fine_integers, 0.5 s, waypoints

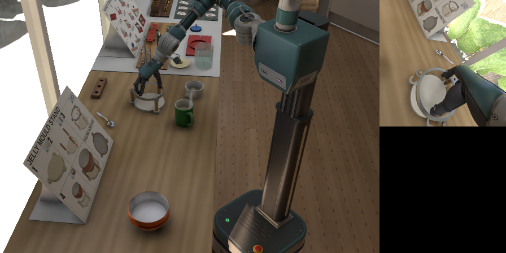R 327 -474 80, 2 -3 -100, 100 -9 2, 87, tips 15 -6 125, 23 95 127, 6 97 125, -10 41 66, -22 39 59. Base. Camera 1177 898 1168, -48 -61 -63, -79 61 2
32716,-47385,7981,22981,20939,-89,8653,1509,-571,12457,2314,9499,12737,612,9665,12505,-996,4063,6605,-2159,3927,5941,0,0,0

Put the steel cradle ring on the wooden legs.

32701,-47390,7970,22984,20938,-94,3086,1707,3842,12237,2252,8200,12846,613,7524,12313,-996,4063,6305,-2059,3927,5641,-4,0,0
